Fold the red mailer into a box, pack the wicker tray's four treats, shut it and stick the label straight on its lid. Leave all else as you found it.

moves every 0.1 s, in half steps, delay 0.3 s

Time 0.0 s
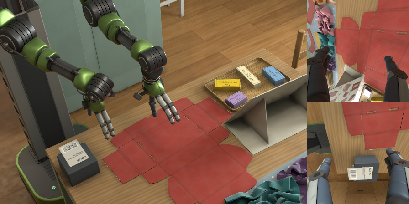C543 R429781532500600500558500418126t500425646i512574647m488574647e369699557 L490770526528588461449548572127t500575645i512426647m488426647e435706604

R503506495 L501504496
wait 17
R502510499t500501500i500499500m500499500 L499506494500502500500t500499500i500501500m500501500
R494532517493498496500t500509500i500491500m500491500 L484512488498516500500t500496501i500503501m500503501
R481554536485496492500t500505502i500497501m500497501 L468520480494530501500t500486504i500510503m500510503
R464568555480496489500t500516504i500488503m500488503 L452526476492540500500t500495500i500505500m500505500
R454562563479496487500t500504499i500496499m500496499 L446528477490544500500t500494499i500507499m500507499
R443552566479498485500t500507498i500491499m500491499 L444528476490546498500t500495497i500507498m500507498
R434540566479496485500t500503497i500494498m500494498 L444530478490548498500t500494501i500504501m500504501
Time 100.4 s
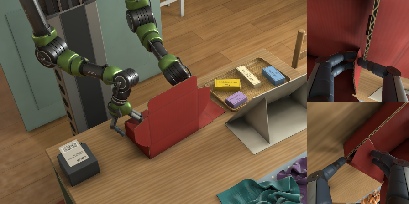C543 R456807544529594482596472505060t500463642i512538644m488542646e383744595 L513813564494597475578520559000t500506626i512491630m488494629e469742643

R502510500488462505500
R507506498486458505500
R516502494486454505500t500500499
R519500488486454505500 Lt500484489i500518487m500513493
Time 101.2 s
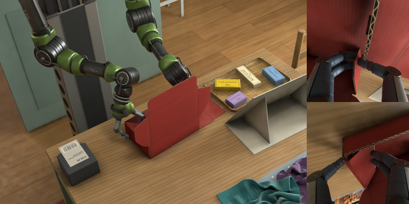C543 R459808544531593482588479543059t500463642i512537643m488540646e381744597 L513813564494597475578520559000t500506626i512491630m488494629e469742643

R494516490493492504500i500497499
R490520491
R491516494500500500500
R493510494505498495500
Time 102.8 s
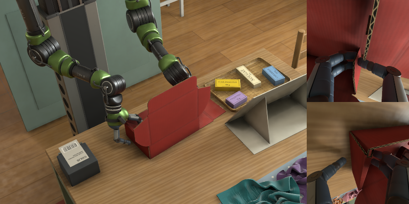C543 R458810541548588495568466565059t500464641i512541642m488538645e374745599 L513813564494597475578520559000t500506626i512491630m488494629e469742643

Ri500493498m500497499
Rt500503499i500493498m500497499
Rt500503499i500493498m500497499
Rt500504498i500493498m500497499
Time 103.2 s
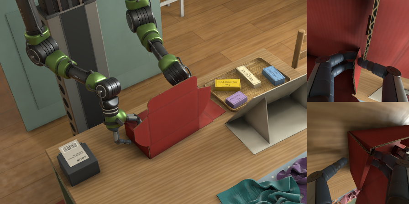C543 R458810541555584502563457564055t500466640i512539642m488537644e372745600 L513813564494597475578520559000t500506626i512491630m488494629e469742643

Rt500504498i500492498m500497499
Ri500492498m500497499
Rt500503498i500491497m500497498
Rt500503498i500491497m500497498
Rt500503498i500491497m500497498
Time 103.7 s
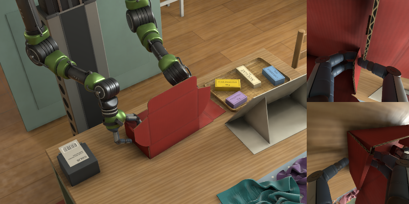C543 R458809541557582504561455565047t500471637i512537641m488533643e372745600 L513813564494597475578520559000t500506626i512491630m488494629e469742643

Rt500503498i500492497m500497498
Rt500503498i500492497m500497498
Rt500511488i500483487m500488486
Rt500511488i500483488
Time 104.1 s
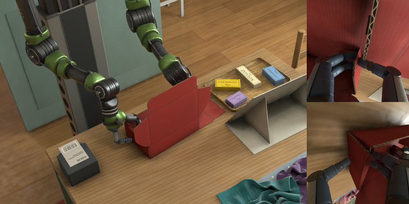C543 R458809541557582504561455565040t500475635i512533639m488530641e372745600 L513813564494597475578520559000t500506626i512491630m488494629e469742643

Ri500486490
Rt500511495i500484494m500491496
Rt500509498i500486496
Rt500509498i500487496m500492499
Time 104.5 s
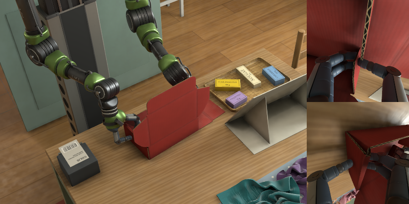C543 R458809541557582504561455565022t500483627i512524631m488520631e372745600 L512814564494597475578520559000t500506626i512492630m488493629e469742643

Rt500509497i500490496m500493499
Rt500510496i500490496m500493498
Rt500511495i500489495m500492497
Ri500489495m500492497
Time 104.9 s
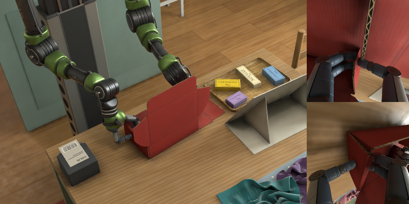C543 R458810540557582504562455565012t500487625i512516630m488515628e372745600 L512813564494597475578520559000t500506626i512492630m488493629e469742643

Rt500512494i500488494m500491497
Rt500513493
Rt500514492i500487493m500491496
Rm500490496
Rt500515491i500486492
R506502499502498499500
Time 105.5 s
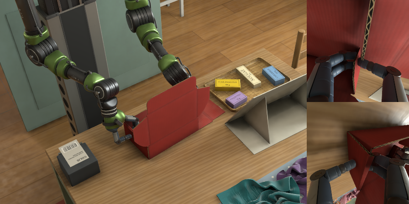C543 R458810540556583503562455565009t500488626i512514631m488514630e371745601 L512814564494597475578520559000t500506626i512492630m488493629e469742643

R506500499509494488500t500516490m500490495
R504498499518488478500
R504498499525484467500t500517489i500485491m500489495
R504496499525484465500
R505496497519488472500i500483489m500487493 Lt500485490m500514492
hold
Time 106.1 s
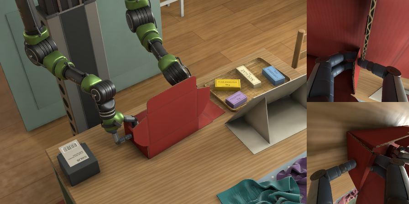C543 R458809541562578510556448564009t500488626i512515632m488514631e371745601 L512813564494597475578520559000t500506626i512492630m488493629e469742643

R507502498497500503500t500513493i500483488m500485491
R509504498487508519500
R509506498478514532500
R511508498475516535500
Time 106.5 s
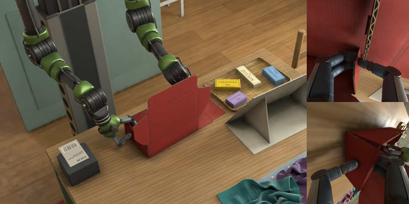C543 R458808541570568521544435562008t500491624i512515632m488515632e370745601 L512813564494597475578520559000t500506626i512492630m488493628e469742643

R511510498474516537500
R511510497475516535500m500488493
R509508496482510524500
R509504496488506514500m500491495
